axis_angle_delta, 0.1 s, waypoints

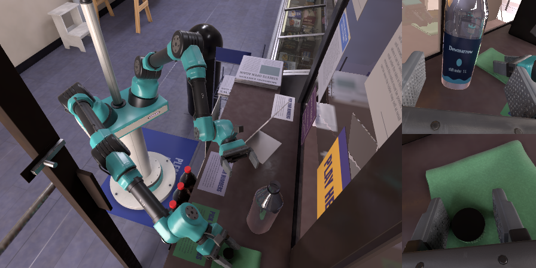R 1024 -161 957, 85 28 -45, 31 -95 -1, 52. L 871 48 1084, 93 -37 0, -37 -93 0, 94. Camera 1132 -396 1801, -49 46 -74, 67 74 1

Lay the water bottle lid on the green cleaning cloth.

right position: -4.1 -0.5 6.0; rotation: -0.47 -0.59 -0.66 0.1
left position: 0.0 0.0 0.0; rotation: 0.06 -0.99 -0.14 0.5
